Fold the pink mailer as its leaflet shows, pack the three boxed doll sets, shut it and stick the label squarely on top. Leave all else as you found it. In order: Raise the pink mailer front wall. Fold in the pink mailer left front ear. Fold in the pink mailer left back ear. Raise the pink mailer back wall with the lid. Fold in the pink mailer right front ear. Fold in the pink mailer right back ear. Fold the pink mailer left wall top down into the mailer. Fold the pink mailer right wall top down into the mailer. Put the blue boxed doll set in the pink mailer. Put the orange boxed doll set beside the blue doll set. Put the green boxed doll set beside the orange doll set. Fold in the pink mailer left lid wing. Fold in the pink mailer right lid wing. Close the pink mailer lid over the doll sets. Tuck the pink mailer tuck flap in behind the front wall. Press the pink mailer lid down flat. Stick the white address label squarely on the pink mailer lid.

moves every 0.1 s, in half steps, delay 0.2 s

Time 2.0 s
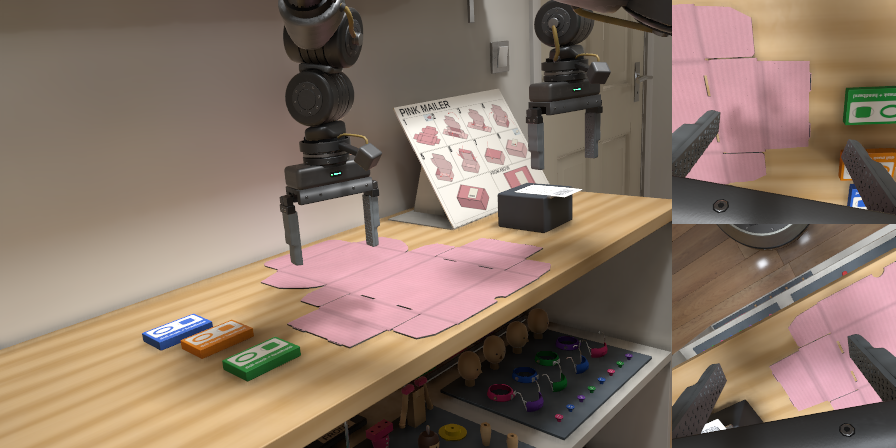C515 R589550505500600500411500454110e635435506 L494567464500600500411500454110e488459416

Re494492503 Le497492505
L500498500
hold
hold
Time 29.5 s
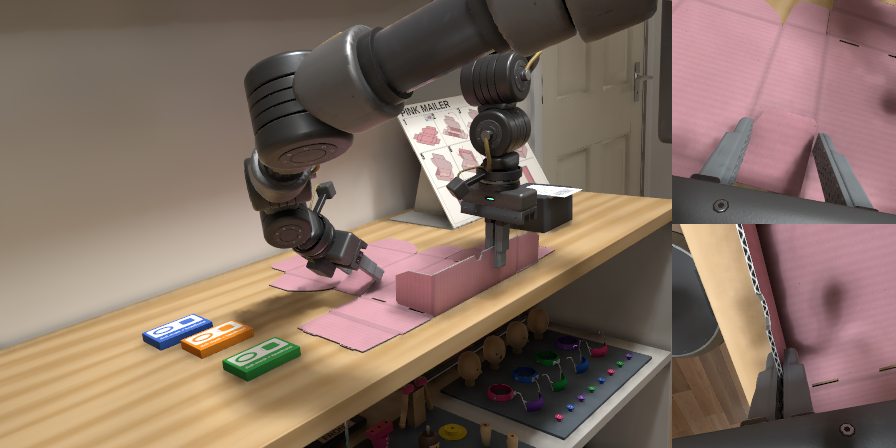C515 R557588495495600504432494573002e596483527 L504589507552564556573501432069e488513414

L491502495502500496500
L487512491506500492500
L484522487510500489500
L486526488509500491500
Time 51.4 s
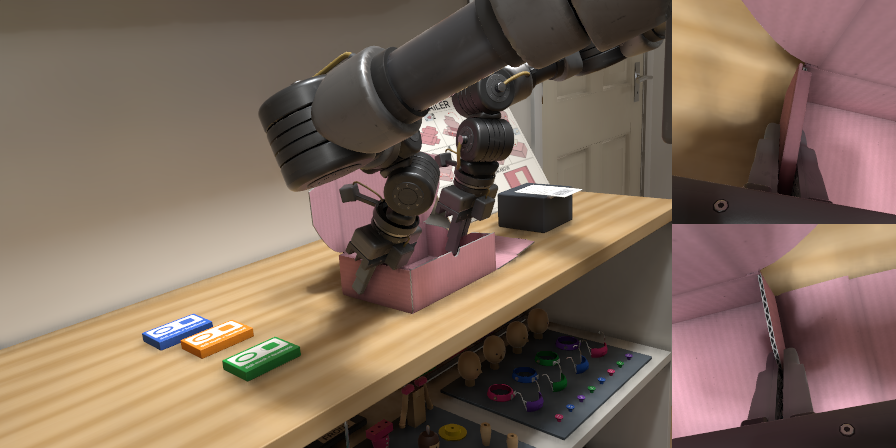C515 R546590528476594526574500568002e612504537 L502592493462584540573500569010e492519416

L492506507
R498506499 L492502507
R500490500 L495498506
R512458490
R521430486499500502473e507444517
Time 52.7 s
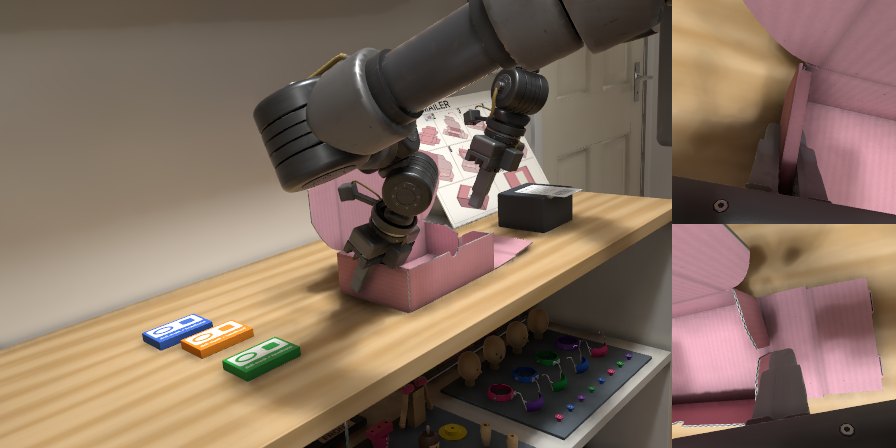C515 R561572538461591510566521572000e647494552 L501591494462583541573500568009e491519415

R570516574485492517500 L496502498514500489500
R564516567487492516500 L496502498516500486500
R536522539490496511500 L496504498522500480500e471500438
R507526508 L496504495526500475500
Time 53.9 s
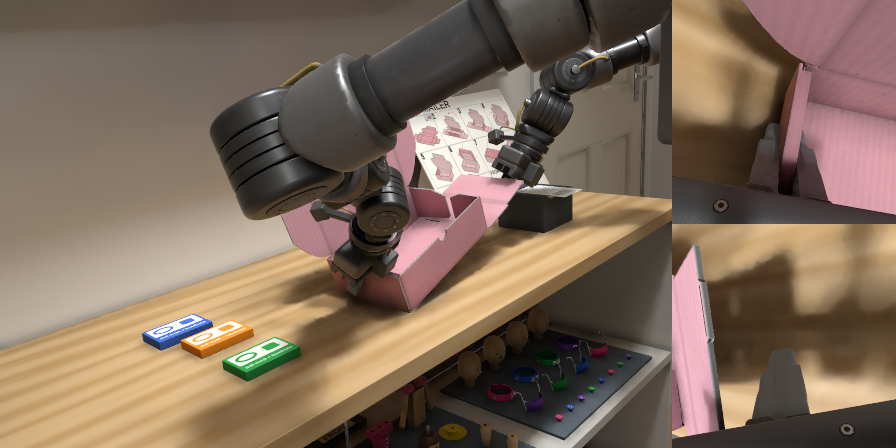C515 R567581546448585494557540572000e662503552 L500591493479579558569470565009e484520399

R480498483e479496501 L503504506482500527500
R474498480502500501540 L502504505484500523500
R470500475500500500540 L501504503488502519500
R468498475500500500540 L501502503493502514500
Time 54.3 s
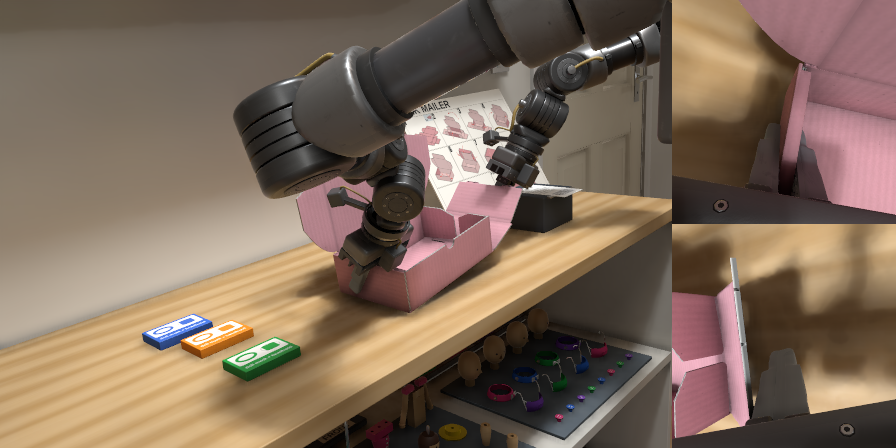C515 R564581543448585494557540572000e658503552 L501591494467582546572491568009e489518411

R471486478500500500540
R473472482500498500539
R473458482499498502500
R471452478495498504500
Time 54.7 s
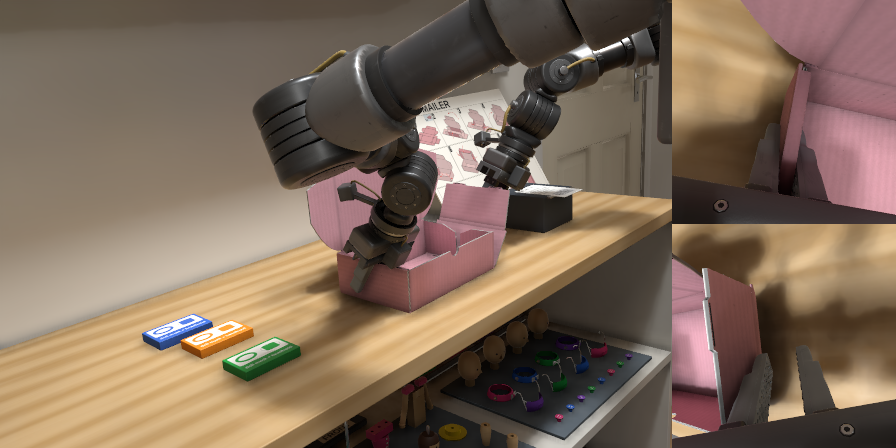C515 R558579539448585494557540572038e653502551 L501591494462583541573500568009e491518415

R465462471494496508500
R458478463491496509500
R454502458491496509500
R455516461
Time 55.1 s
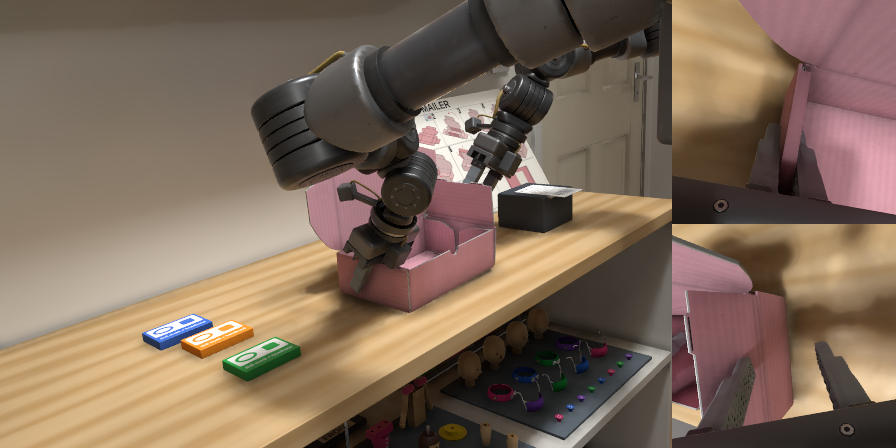C515 R552572534445583490554544572055e649501551 L501591494462583542573499568009e491518415

R462530465504502497500
R470538471511506488500
R481542477520510479500
R489542486524512474491e411488477
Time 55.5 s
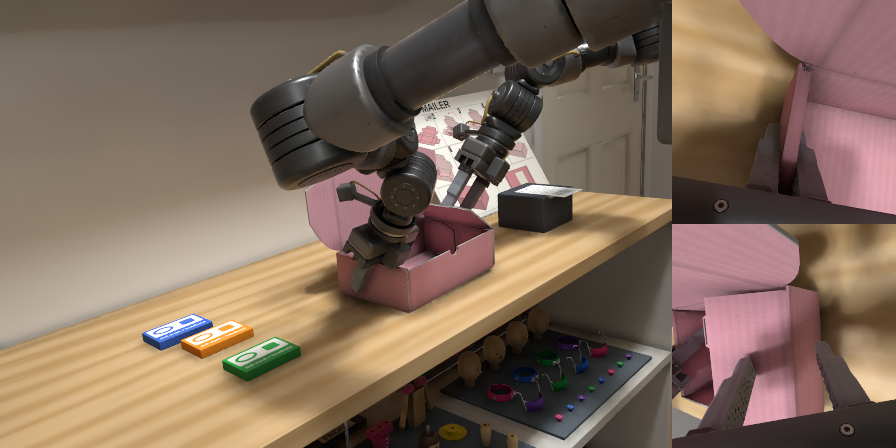C515 R545575527444582489553545572055e640504549 L501591494462583541573499568009e491518415

R497536494527514474500
R498530504530514477500
R495526509533514488500
R492522520536512500500
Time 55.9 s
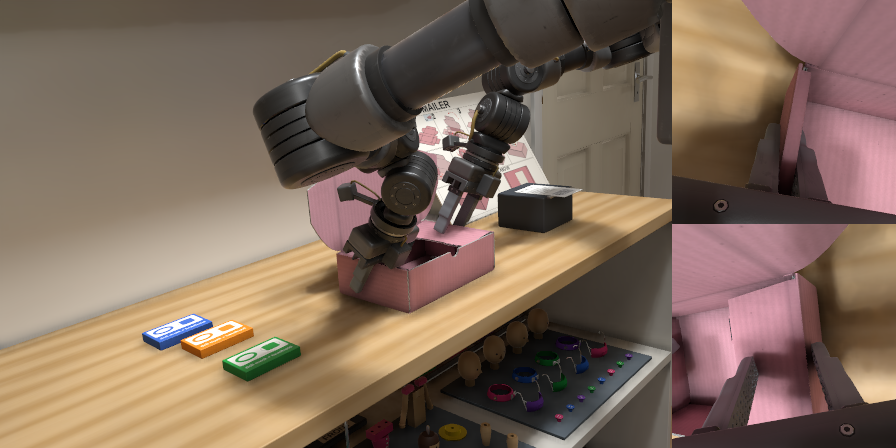C515 R543581525457590507564525572046e625502544 L501591493462584540573500568009e491518415

R492520525537510506500
R493520530537512506500
R502524530533514497500
R509528531529518488500
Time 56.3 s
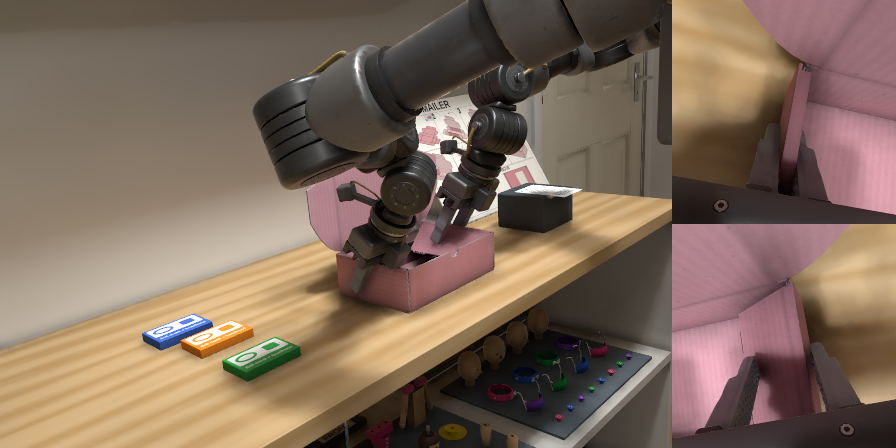C515 R541585527459586531570508571046e617504540 L501591494462583541573500568009e491518415

R509520522518514487500
hold
hold
R503502504502500501460
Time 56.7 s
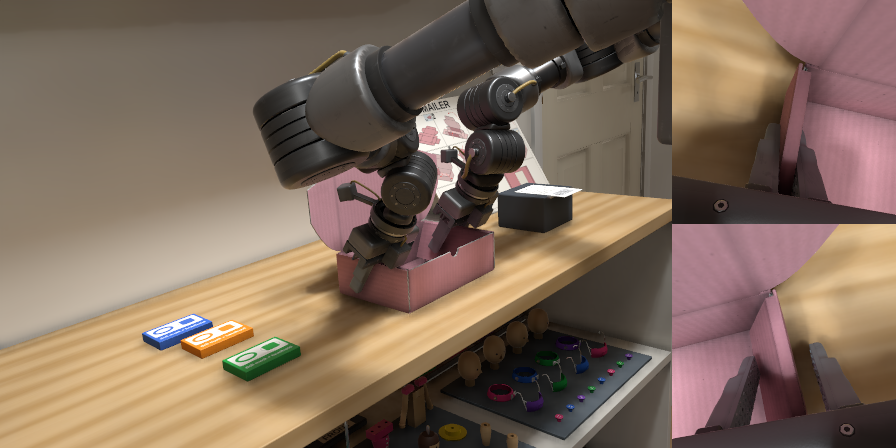C515 R542588531467582547576494565046e610507534 L501591494462583540573500568009e491518416

R501502503500500500460
R501502503501500498460
R499502502501500498460
R502502505503500499470 L498502499503500504500
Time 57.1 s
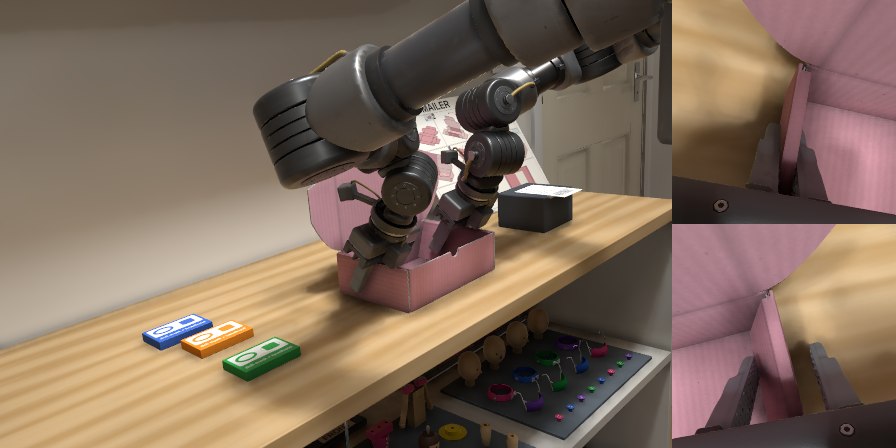C515 R542589532467582547576494564037e610507534 L501591494462583541573500568009e491518415

R503504506
R499506502502504496500
hold
hold
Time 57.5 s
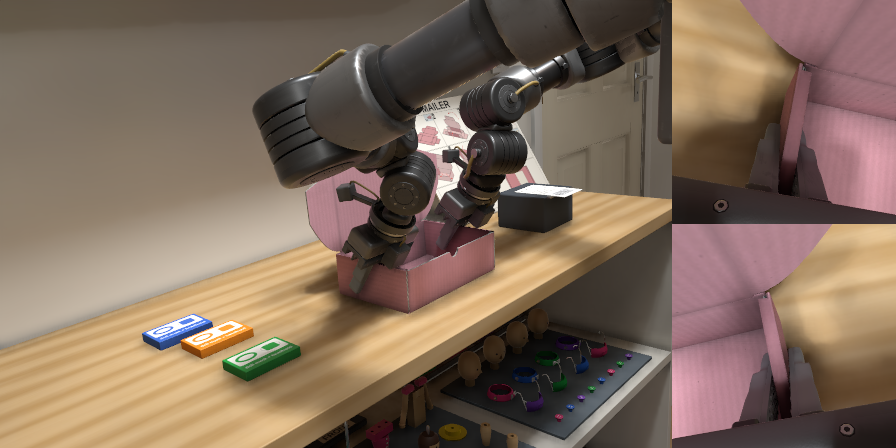C515 R543588532464581546575496566010e613506536 L501591494463583541574500568009e491518415

hold
R498516504501504498509 L503500504
R498524504497500501500
R498528504497500501500
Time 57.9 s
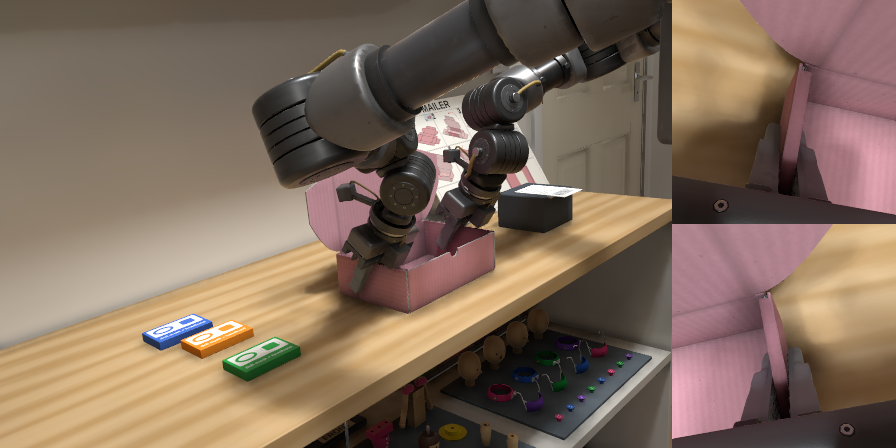C515 R542588532463581545574497567009e614507537 L501591494463583541574500568009e491518415

R499528502497498501509
R501530503499500502500
R500530504
R499528506504498505500
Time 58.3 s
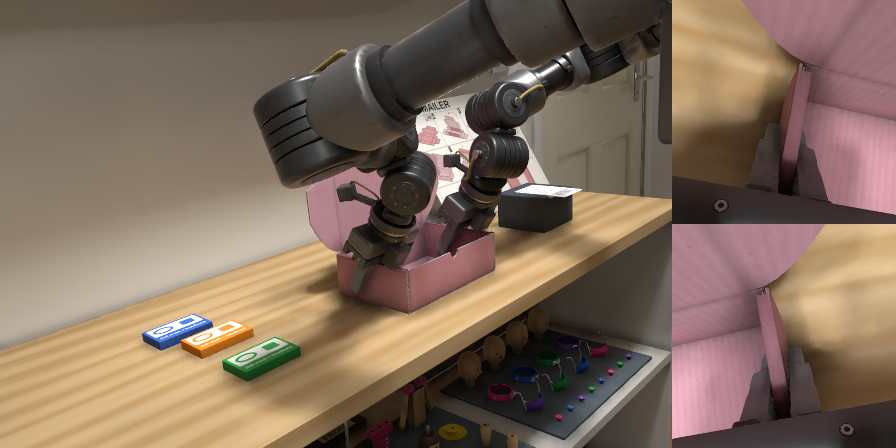C515 R542591531463583541574499568010e615508537 L501591493462583540573500568009e491518416

R499526506506498505509
hold
hold
hold
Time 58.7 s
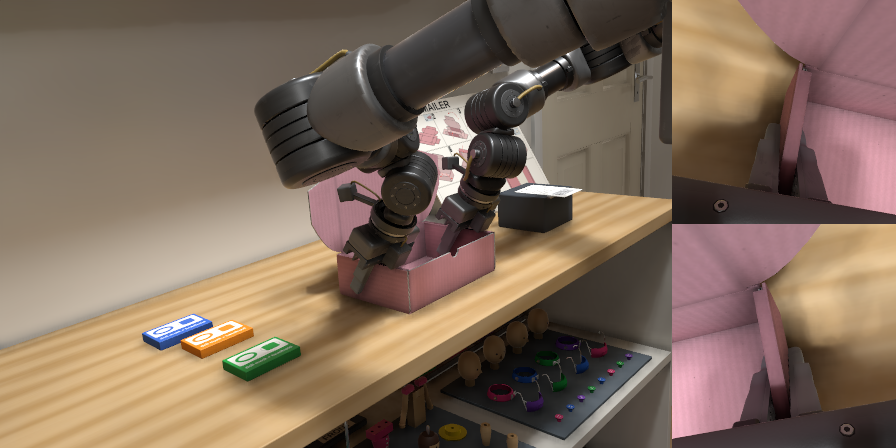C515 R542592531464585539573500568010e615508537 L501591493462584540573500568009e491518416

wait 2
R497514505508498506523 L500500504505500503524
R495504504 L501496503
R497492501 L504490497
R502474492509498509500 L507480490504500505500
R516448477 L519456476e495482504
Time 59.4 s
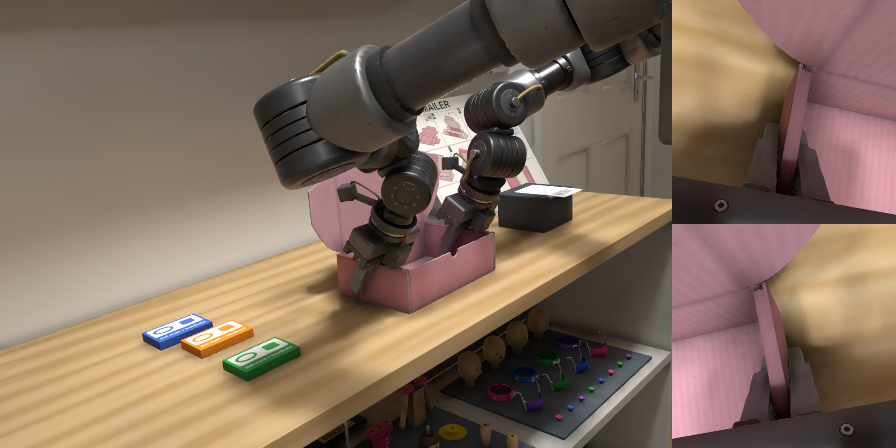C515 R542592531464584539573500568018e615508538 L501591493462583541573500568026e491518415

R530424468504496505511 L525432464504498502540e489450517
R539416477500490500500e511440522 L512426450502498501540e476422512
R542424497498482495500e526420532 L486436439500500500540e464408491
R542436524496472491500e559422542 L450454431497500501540e449408456
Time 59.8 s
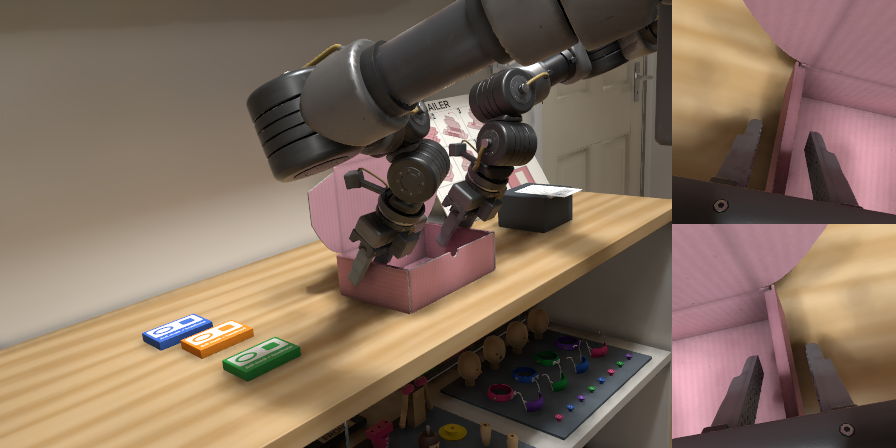C515 R546581527460582541572500570044e617501540 L505582488461582543573499569054e488510416

R540442541493464487500 L422468428498500499534e445422420
R537446551491460486500 L402484436e447452394
R534448551490458488500 L396492449e456488380
R525454547491458486500 L389504470e471506395
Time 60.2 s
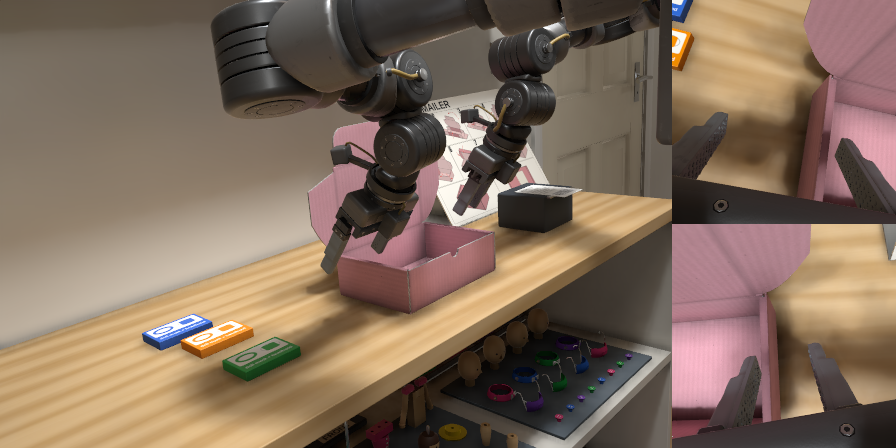C515 R554569532458586530557499582044e630488549 L495573475460582542573500569110e478496403

R513458545493458487500 L383512487e481512414
R498464539496458487500 L378518500501500503500e489510438
R488470537497458485500 L376522506e493508456
R481474533498458486500 L377522507502502501500
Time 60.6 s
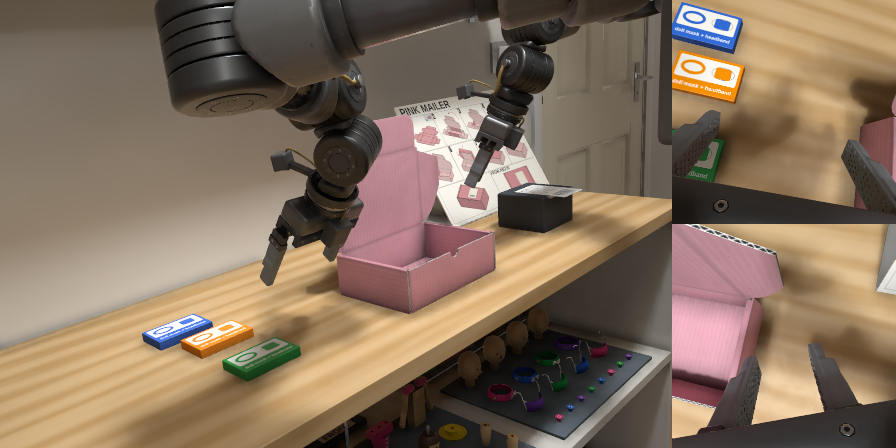C515 R558560541460590514532499595044e642481552 L473574470461582542573500569110e474497386

R477474531498458486500 L376522506
R475474530500458487500 L379522507502502501500
R475474530501458485500 L383520509
R477478531499460484500 L408518509
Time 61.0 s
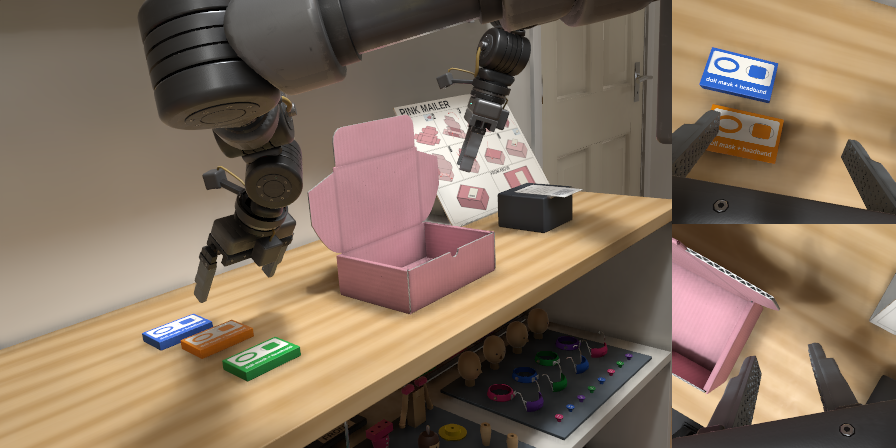C515 R554555547466594503504499600044e636475550 L449578471461581543573500568110e474499383

R479478527498464486500 L438512506
R488486519500476491500 L471506503
hold
hold
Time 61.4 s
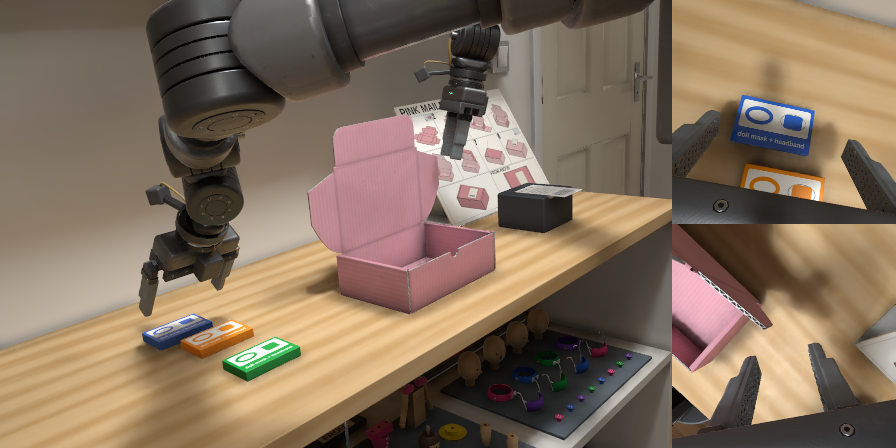C515 R550550553476597494479500598044e625470546 L433581472461581543574500568110e475500386

hold
R500500500
hold
hold
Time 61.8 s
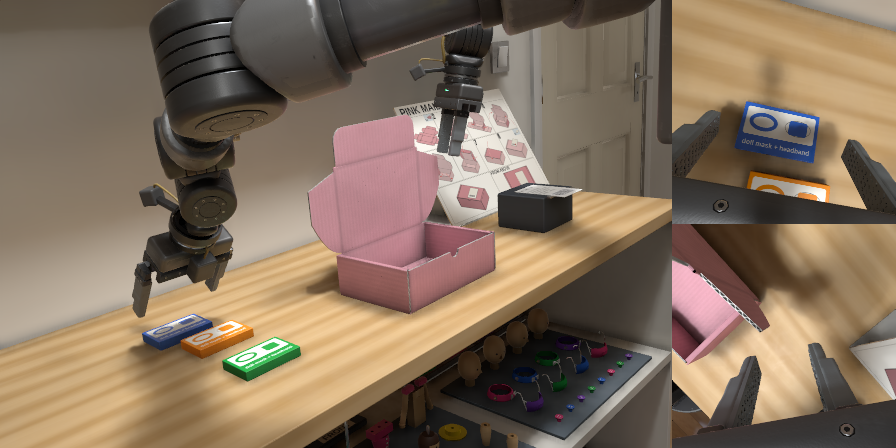C515 R550550553477597495476500597044e625470546 L433581472460581543573500568110e475500386

R498500499
hold
hold
hold
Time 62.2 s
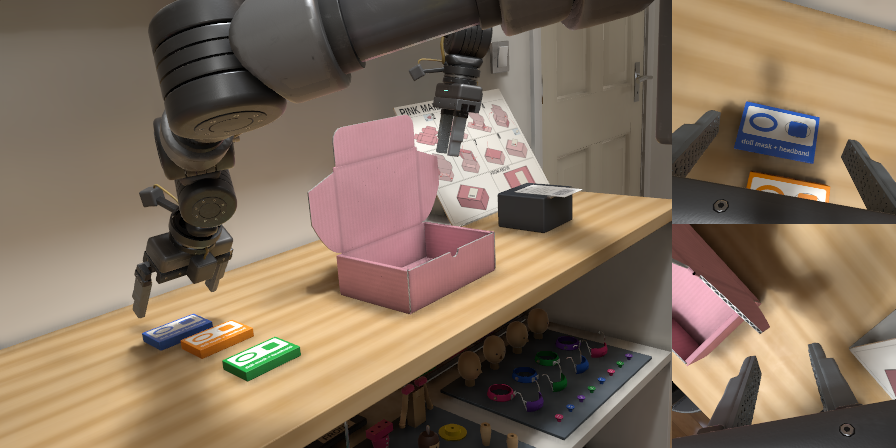C515 R550550553477597495477500597044e625470546 L433581472460581543573500568110e475500386

L493520505
L488538510
L488548510
L492542507
L496540503
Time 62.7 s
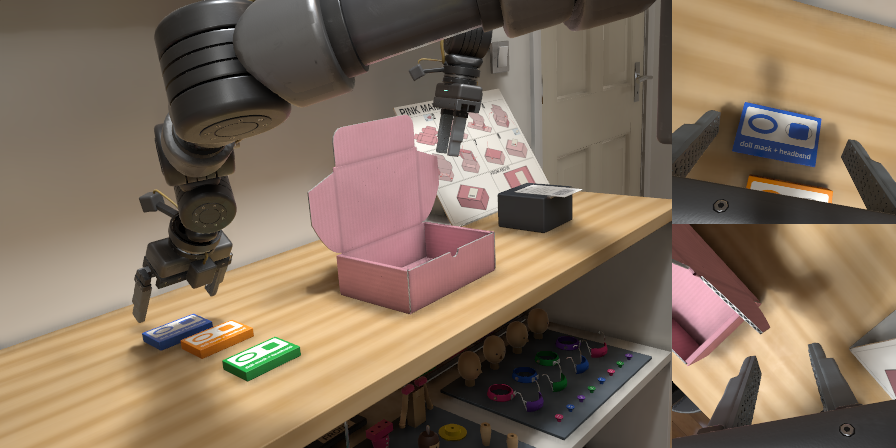C515 R550550553477597495477500597044e625470546 L431586473460581543573500568110e476504389

L498536499
L500522500
hold
hold
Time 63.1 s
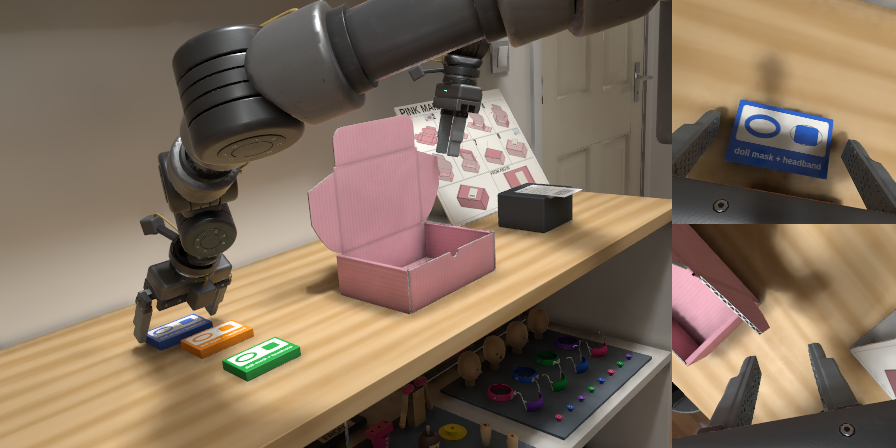C515 R550550553477597495477500597044e625470546 L430593474460581543573500568110e478508392

L500500500500500500497
hold
L500500500500500500497
hold
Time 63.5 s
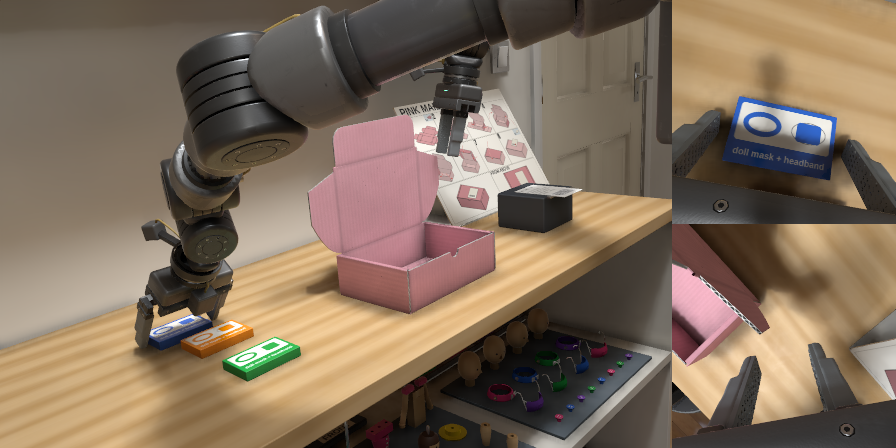C515 R550550553477597495477500597044e625470546 L430594474460581543573500568107e478508392

L500498500500500500497
hold
L500498500500500500497
hold
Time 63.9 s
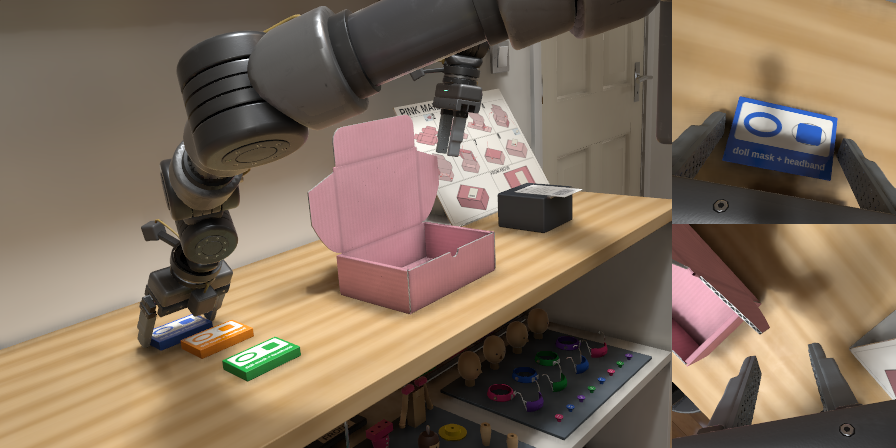C515 R549550553477597495477500597044e625470546 L430594474460581543573500568101e478508392

L500500500500500500497
hold
L501500498500500500497
hold
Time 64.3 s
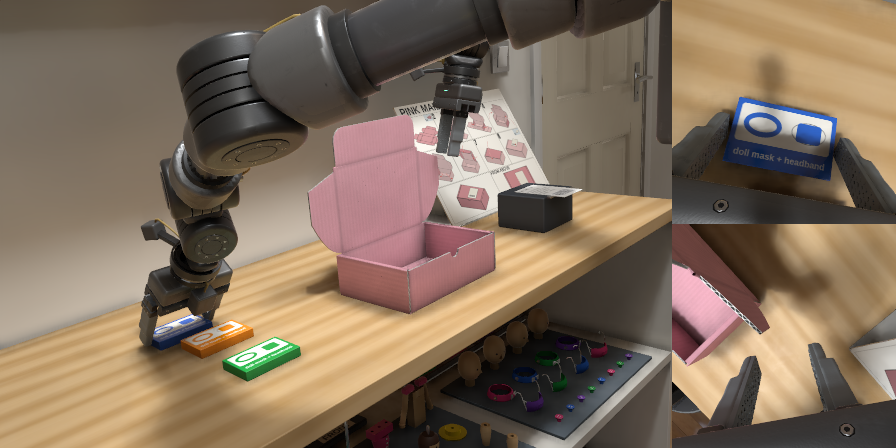C515 R549550553477597495477500597044e625470546 L430594474460581543573500568095e478508392

L500500500500500500497
L500500500
L500500500500500500497
hold
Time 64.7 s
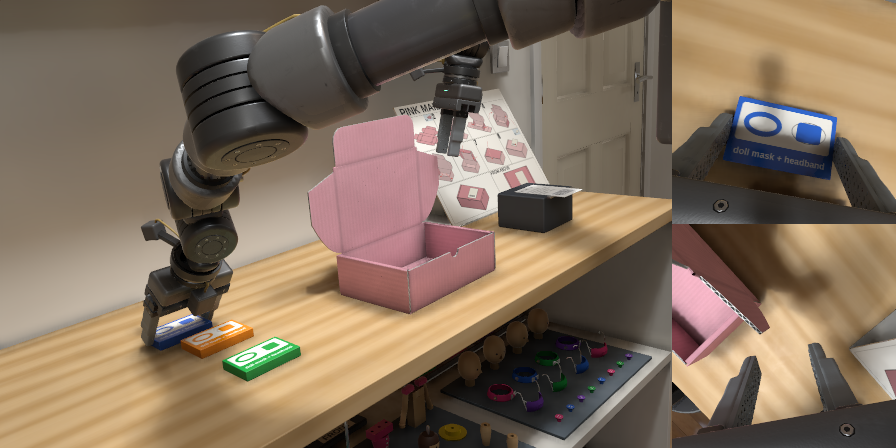C515 R550550553477597495477500597044e625470546 L430594474460581543573500568089e478508392

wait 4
L501498498
hold
hold
hold
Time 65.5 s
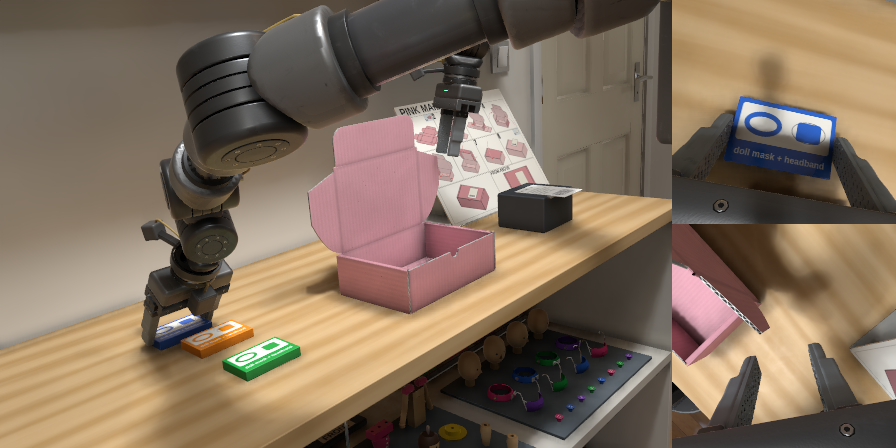C515 R549550553477597495477500597044e625470546 L430594474460581543573500568088e478508392

L512466499500502500500
L528434499500506500500
L557424494502518501500
L587442489500532500500
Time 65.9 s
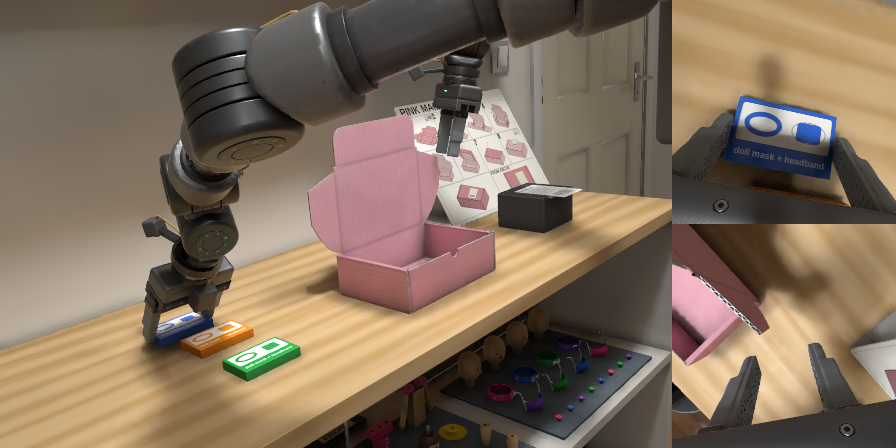C515 R549550553477597495477500597044e625470546 L432588474461581544574500567088e476504389

L605456484500540500500e485466438
L607460485500544500500e488466449
L607466485500544500500
L607466488500544500500
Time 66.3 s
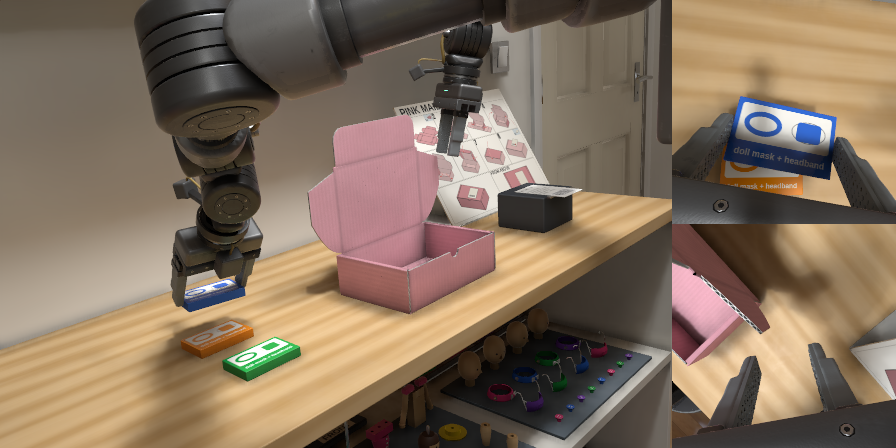C515 R550550553477597495477500597044e625470546 L450578471471581552588500548088e473497377

L604472491498544499500
L599478495498544499500
L594484497501546498500
R500500500 L591488498501544498500
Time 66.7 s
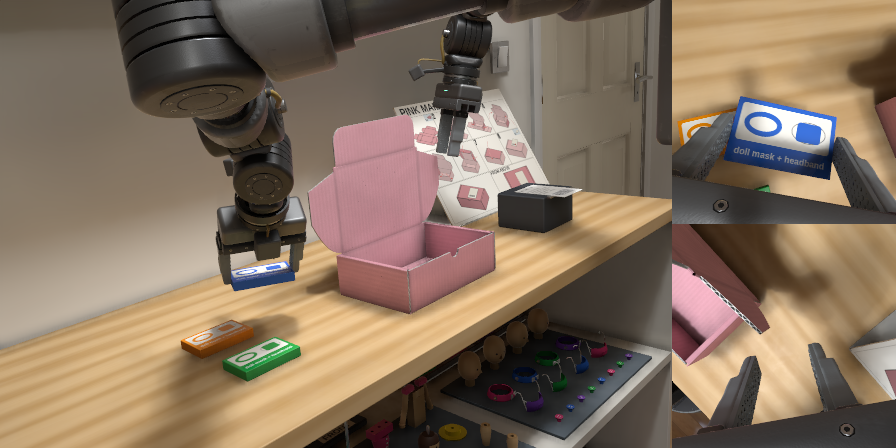C515 R550550553477597495477500597044e625470546 L470572469487581557598501521088e472494371

L589488497500544500500
L589488501500544500500
L591490511500542500500
L588494525498540499500e501496546
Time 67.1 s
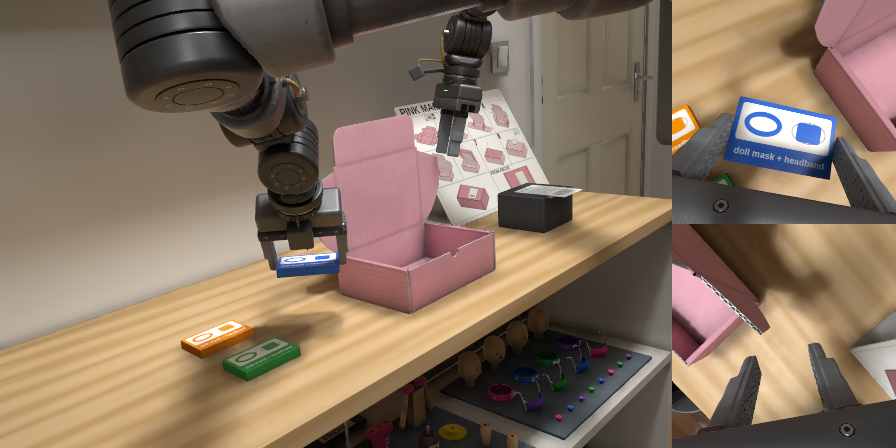C515 R549550553477597495477500597044e625470546 L488570469505581559600501491088e472493371

L585496548498538499500e504492572
L580500568500534500500
L580502584500532500500
L580502589500532500500
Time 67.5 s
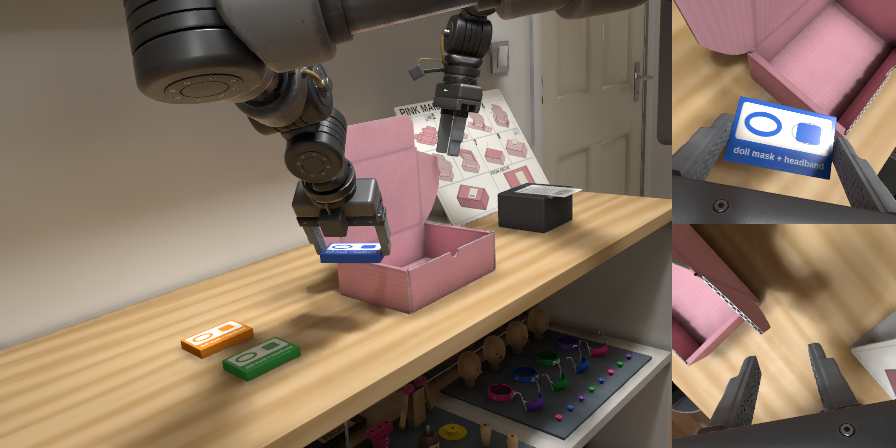C515 R549550553477597495477500597044e625470546 L504569477519581555594501466088e473492383

L578502592500532500500
L578504592500532500500
L580504593500532500500
L578504590500532500500
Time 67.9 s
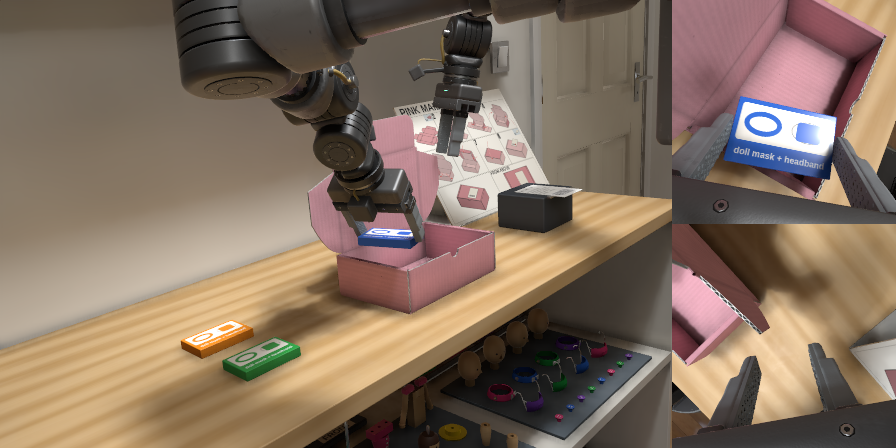C515 R549550553477597495477500597044e625470546 L519570495531581550585500447088e478494405

L573510585500530500500
L565524574500524500500
L550546555500518500500
L534566538
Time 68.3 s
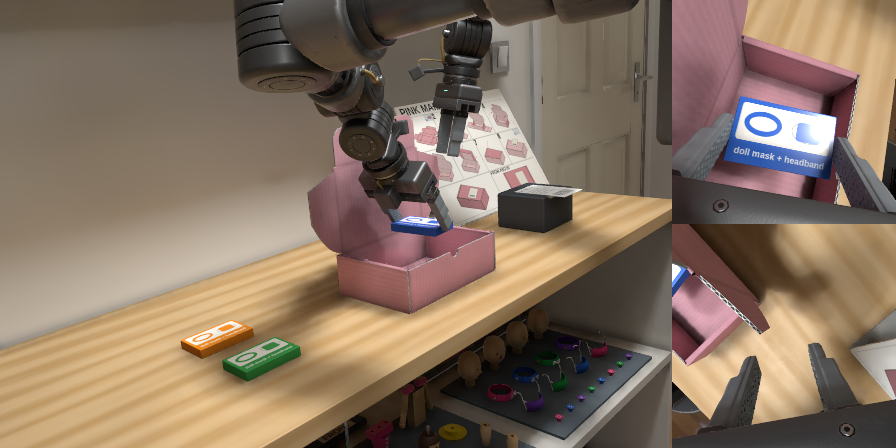C515 R550550553477597495477500597044e625470546 L533572512540581542572500431088e490495425

L519576521502504501500
L512578511
L504566505
L502550501
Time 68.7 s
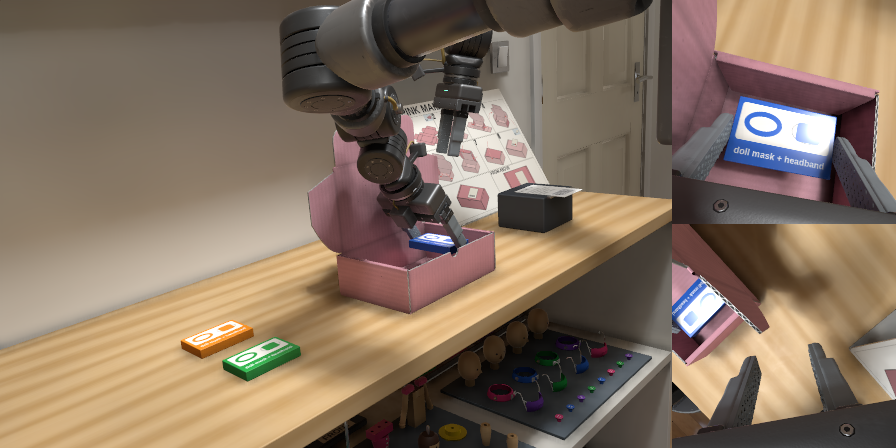C515 R549550553477597495477500597044e625470546 L538586517542581540569500427088e498504433

L500528500
hold
hold
hold
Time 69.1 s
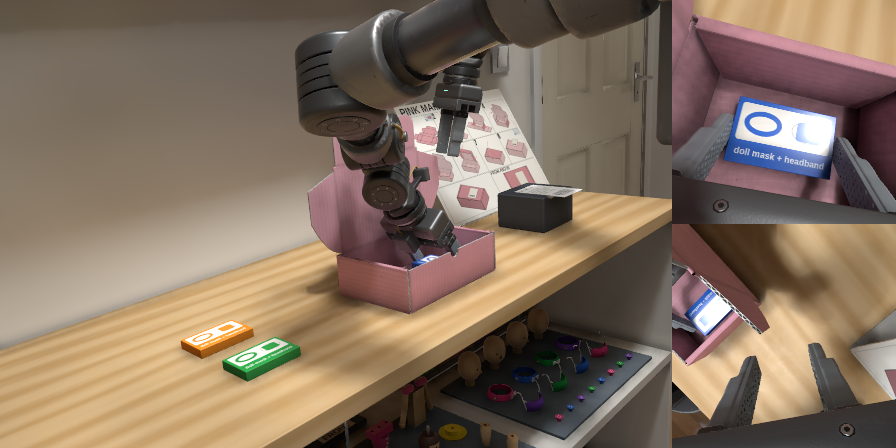C515 R550550553477597495477500597044e625470546 L539593518542581541569500428088e500508433

hold
hold
hold
hold
L500498500500500500510
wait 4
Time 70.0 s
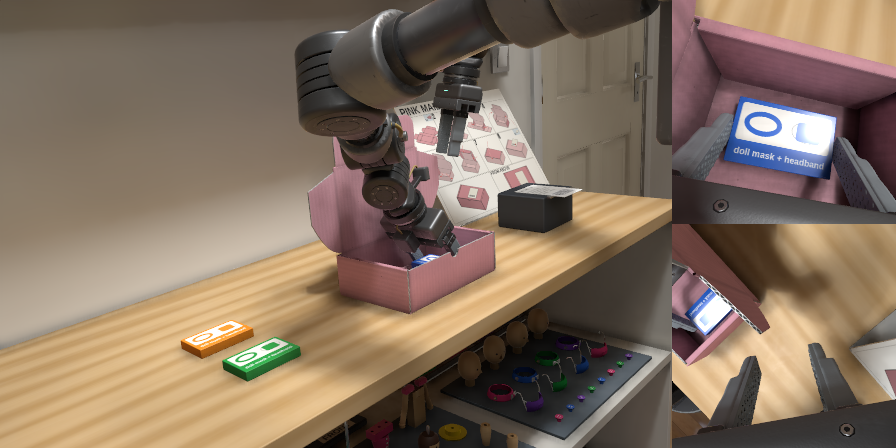C515 R550550553477597495477500597044e625470546 L538592518542581541569501428098e500508433

hold
L497476496
L493434492
L481404484500498500500
L474404471498492499500e452430466
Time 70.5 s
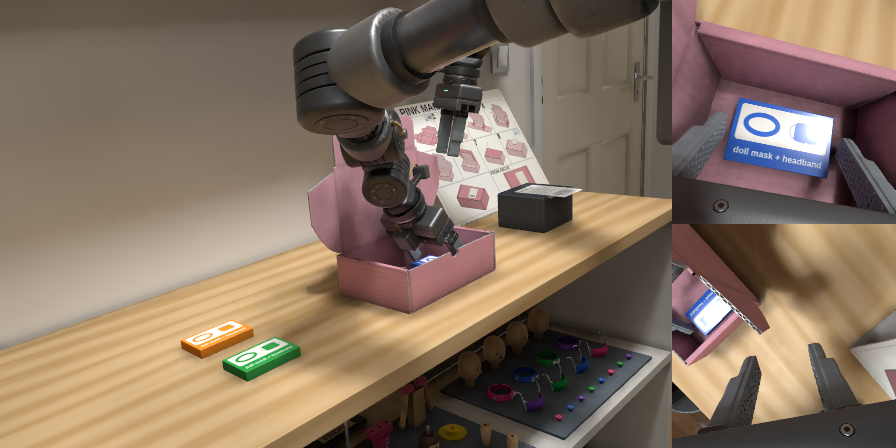C515 R550550553477597495477500597044e625470546 L538587517542581541569501428098e498505432

L460428455497484501500e447446446
L445454436495474502500
L433476420494468503500
L426488412492464503500
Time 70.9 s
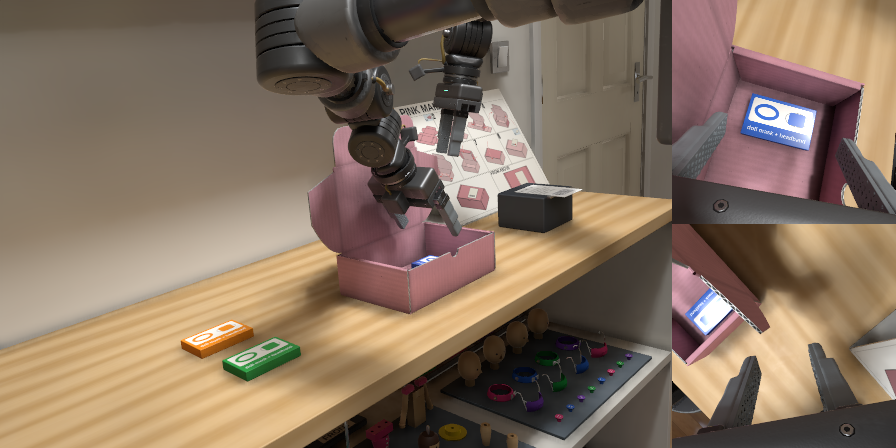C515 R550550553477597495477500597044e625470546 L531573509537582544576500435098e488494423

L423492409492462503500
L423492409492460503500
L423492409494460503500
L424492411494462503500
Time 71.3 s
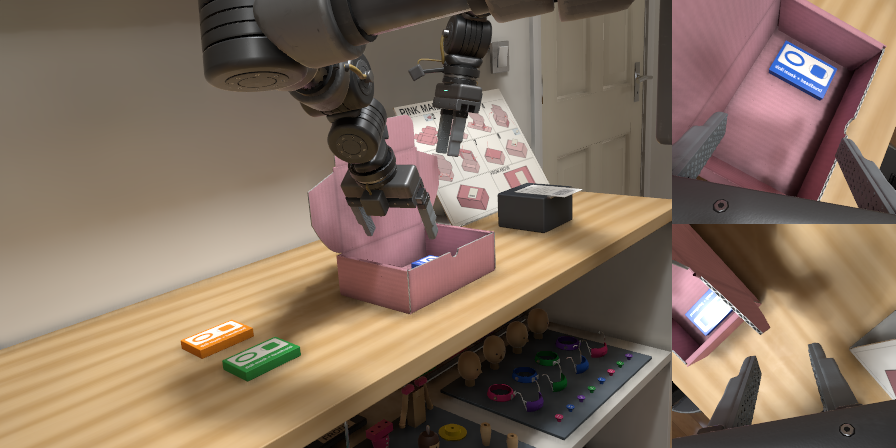C515 R549550553477597495477500597044e625470546 L516570492524585547590499456098e478492404

L423494413492462503500e477480418
L422496419492460503500
L421502435495460502512
L422510451496460503500
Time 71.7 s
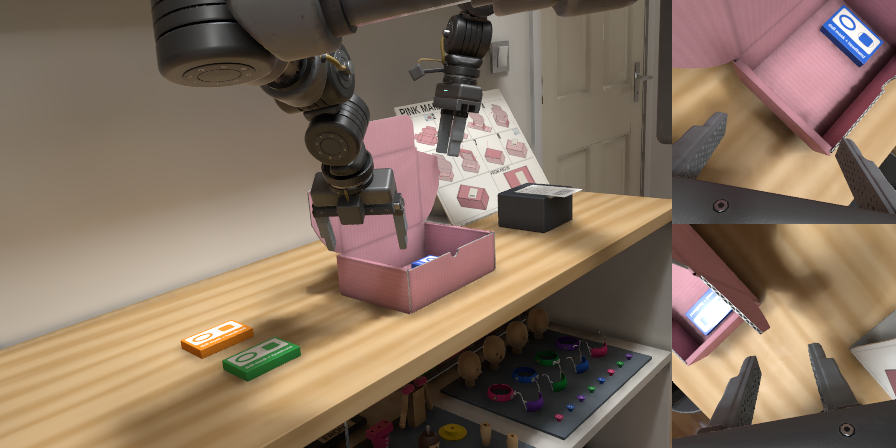C515 R549550553477597495477500597044e625470546 L502569475510587548598499482098e473489387

L418514467497458501500
L418518480497458501500
L417522486500458500500
L420522490500458500500
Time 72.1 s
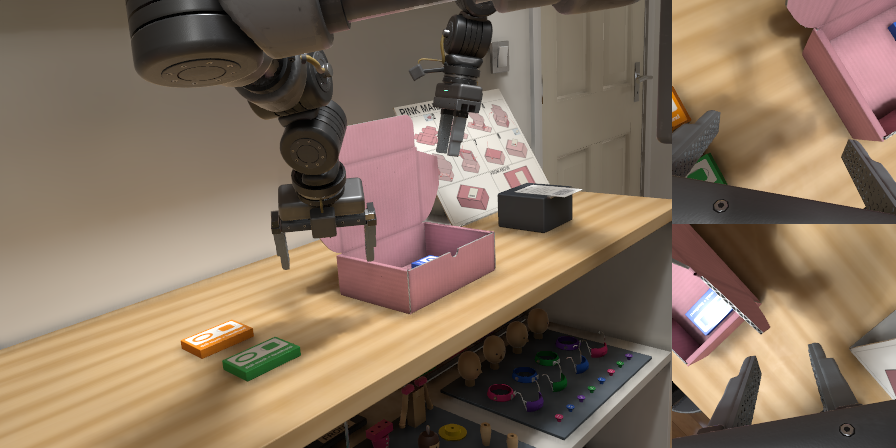C515 R550550553477597495477500597044e625470546 L486571467496588547600500509110e472490379

L418522489500458500500
L418520489500458500500e501506503
L419522487499458502500e500504504
L418520489501458503500
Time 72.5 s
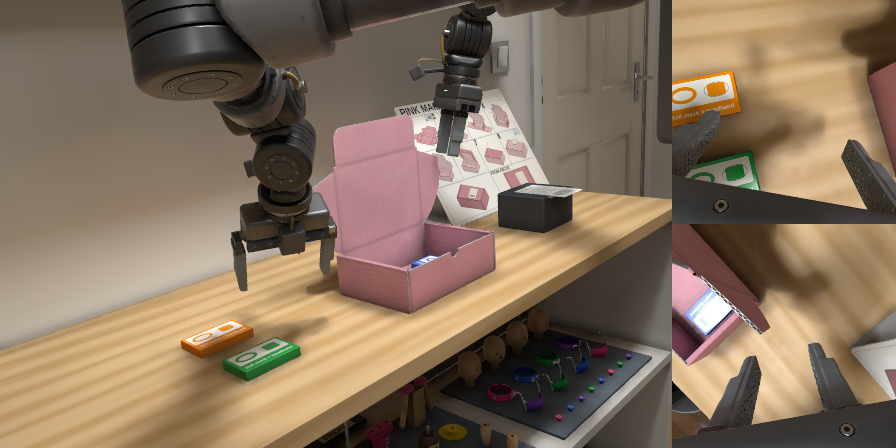C515 R550550553477597495477500597044e625470546 L470576465483588544593499537110e472492377

L420520490500458500500
L420520490500458500500
L436516489500466500500
L465510493499480502500
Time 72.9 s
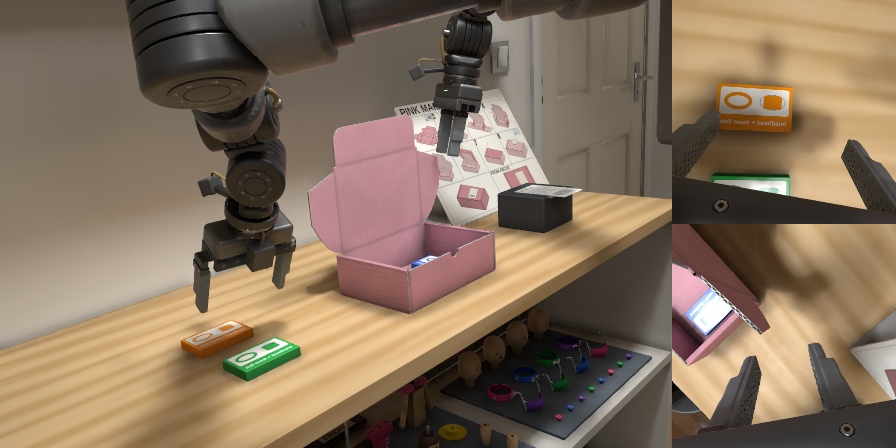C515 R550550553477597495477500597044e625470546 L454580463472588537579499561110e473494380

L490502497
hold
hold
hold
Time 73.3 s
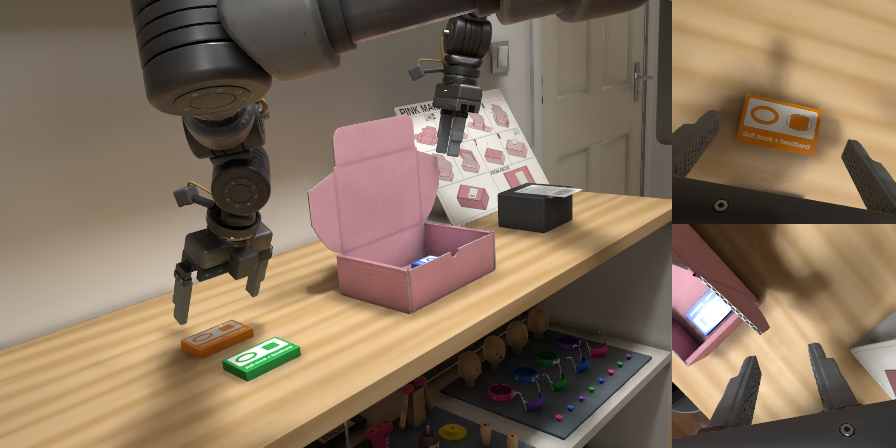C515 R550550553477597495477500597044e625470546 L450581462468588534573500568110e473495381

L495518506
L488536510
L488548510
L490546506
